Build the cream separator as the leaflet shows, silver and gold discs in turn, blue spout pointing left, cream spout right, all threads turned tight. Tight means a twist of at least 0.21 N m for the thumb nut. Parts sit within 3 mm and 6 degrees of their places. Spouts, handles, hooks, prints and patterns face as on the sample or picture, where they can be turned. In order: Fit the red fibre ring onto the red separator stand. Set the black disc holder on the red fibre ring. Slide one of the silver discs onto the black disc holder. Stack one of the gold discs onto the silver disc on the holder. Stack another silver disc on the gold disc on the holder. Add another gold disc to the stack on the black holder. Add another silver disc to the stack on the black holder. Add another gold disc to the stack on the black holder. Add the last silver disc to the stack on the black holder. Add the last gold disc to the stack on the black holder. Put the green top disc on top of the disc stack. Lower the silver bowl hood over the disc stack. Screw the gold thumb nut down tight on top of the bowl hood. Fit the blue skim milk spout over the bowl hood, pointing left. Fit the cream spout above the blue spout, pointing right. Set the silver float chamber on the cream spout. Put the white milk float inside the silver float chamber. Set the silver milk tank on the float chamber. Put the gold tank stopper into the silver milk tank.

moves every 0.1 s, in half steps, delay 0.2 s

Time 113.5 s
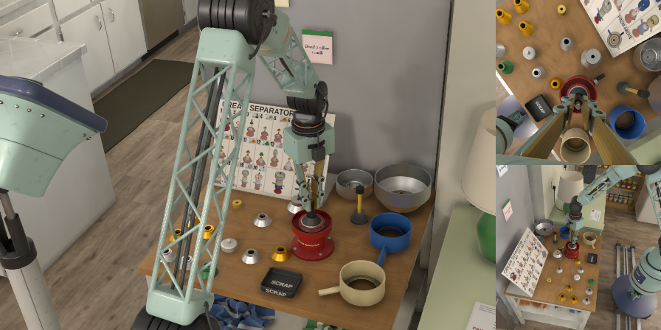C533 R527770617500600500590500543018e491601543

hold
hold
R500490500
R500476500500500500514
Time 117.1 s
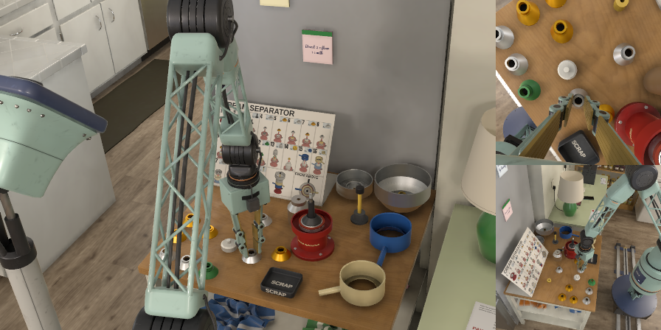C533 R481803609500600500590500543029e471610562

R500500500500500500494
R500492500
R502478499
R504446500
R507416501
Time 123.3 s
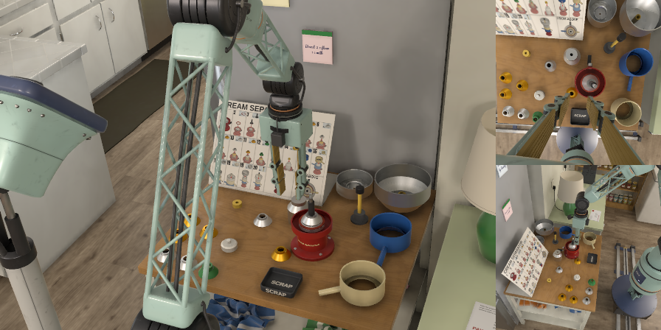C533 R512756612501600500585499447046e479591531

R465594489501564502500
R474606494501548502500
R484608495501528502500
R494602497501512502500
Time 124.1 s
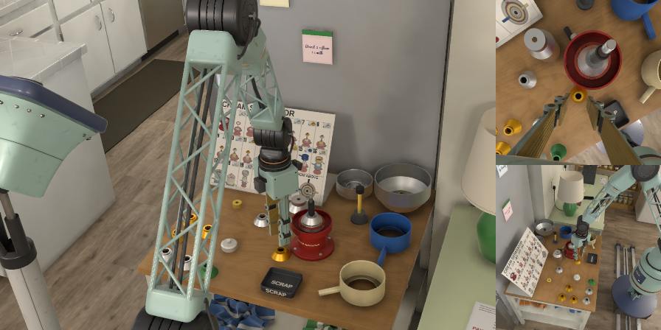C533 R503793610499600500544500410046e483606553

hold
R500502500
hold
hold
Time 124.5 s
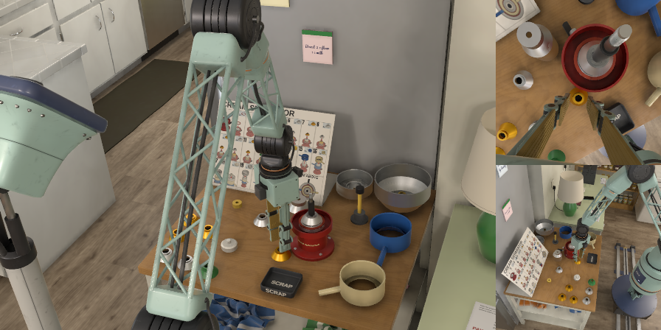C533 R503797610499600500544500410046e484609557

R500508500
R500516500
R500524500
R500526500
R500520500
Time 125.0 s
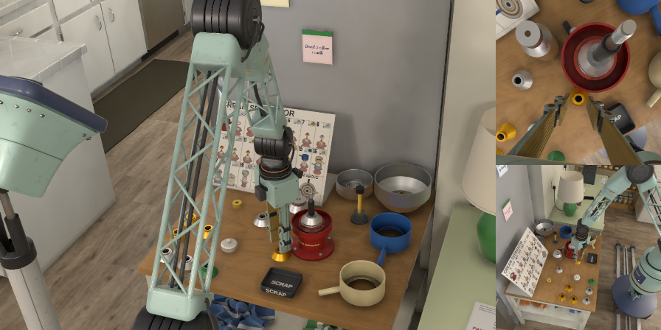C533 R503799610499600500544500410046e485610558

R500510500499500498478
R500502500
hold
hold
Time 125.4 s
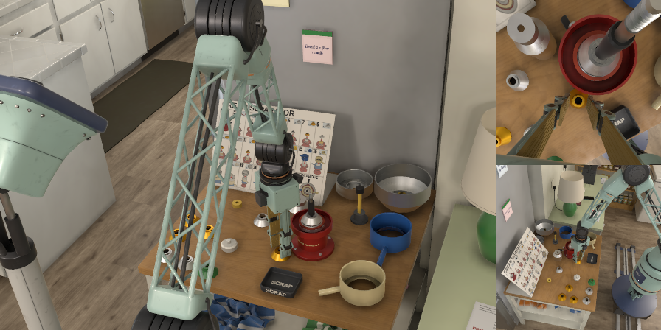C533 R503803610500600500544500410046e486612561

hold
hold
R500500500
R500492500500500500494
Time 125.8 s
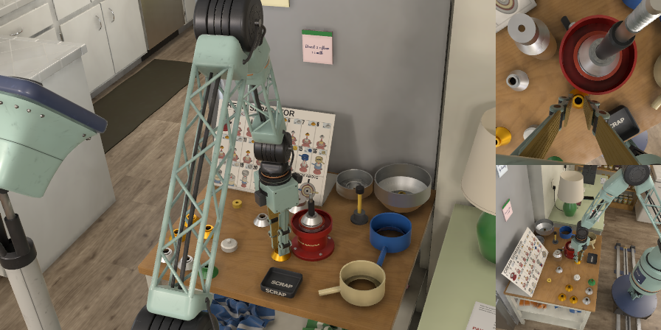C533 R503803610500600500544500410028e485612561

R500478500
R500446500
R500414500
R503384501
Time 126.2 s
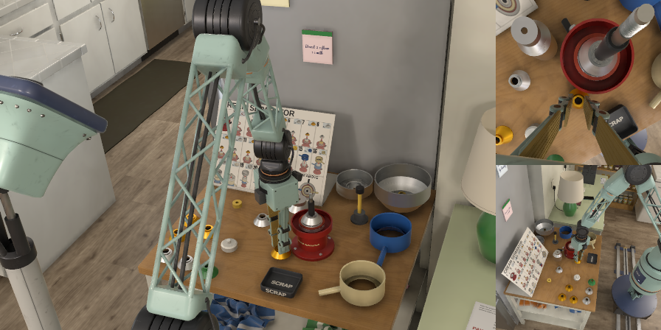C533 R503800610500600500544500410028e485611559

R506372503
R512368505
R519368506
R530372509
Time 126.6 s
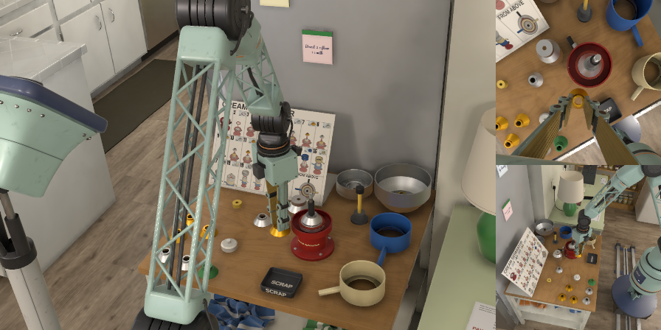C533 R504776610501600501544500410028e480599544

R543378513
R562402519
R576432523
R580478525
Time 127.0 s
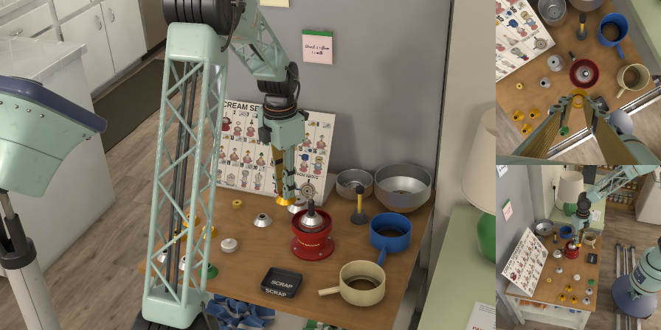C533 R511750612500600501544500410028e477590529

R573512522
R551532514
R524530507
R506522503503500496500
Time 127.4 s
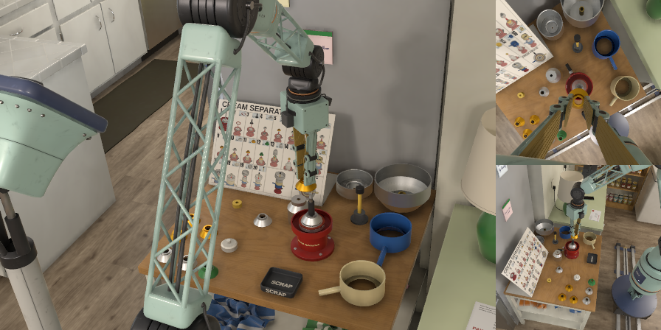C533 R526746616499600499544500410028e483592530

R502512499
hold
hold
hold
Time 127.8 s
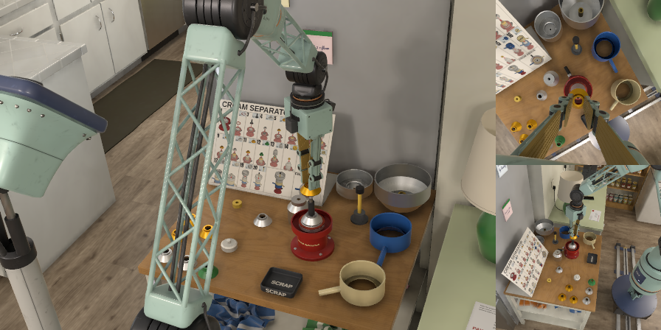C533 R527750617500600500544500410028e486594533

R501506502
R501514502
R501530502
R501546502
R501562502
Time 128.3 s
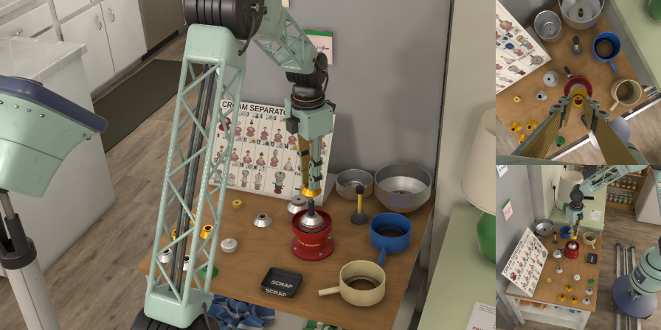C533 R527751617500600500544500410028e486594533

R500572500
R500572500
R500566500
R500548500
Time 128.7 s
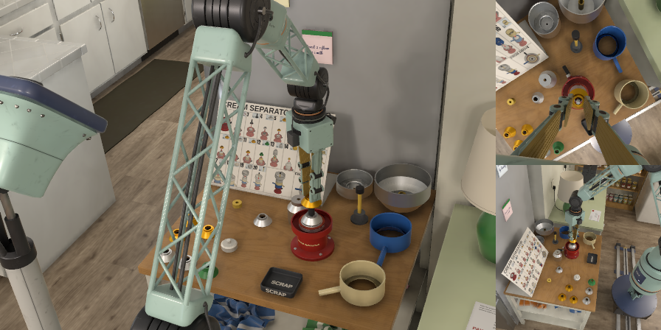C533 R527763617500600499544500410028e489599540

R500534500
R500518500
R500512500
hold
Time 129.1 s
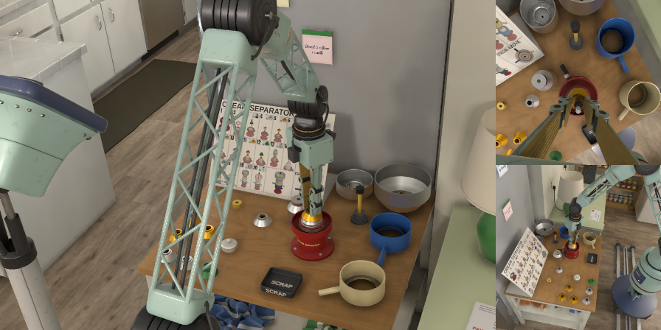C533 R527774617500600500544500410028e492603545

hold
R500500500
hold
hold
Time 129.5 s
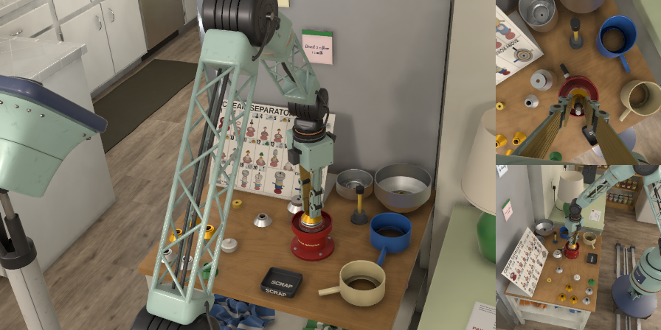C533 R527775617500600500544500410028e492603546

hold
R500500500500500500514
hold
hold
hold
